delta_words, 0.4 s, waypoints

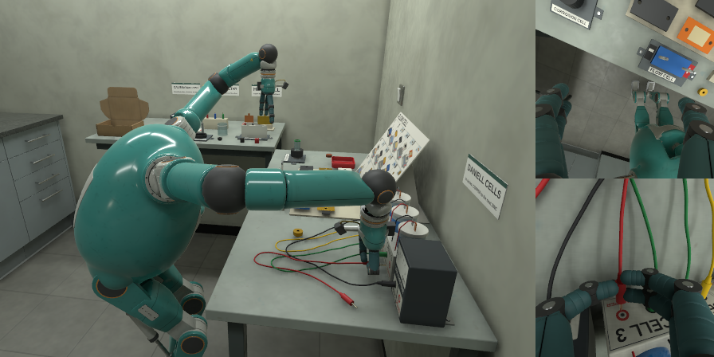R 244 503 726, 10 96 27, 8 -28 96, 2, tips 0 -15 130, 12 4 131, -12 5 132. L 1 293 1432, -1 100 0, 22 0 -98, 126, tips 0 75 145, 12 -74 147, -12 -74 147. Base. Camera 535, 0 37 93, 100 0 0

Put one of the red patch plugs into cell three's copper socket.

R right 2 tipaway 0 close 2t500523483i500483487m500481486 L up 1 away 1 tipaway 0 B500500500
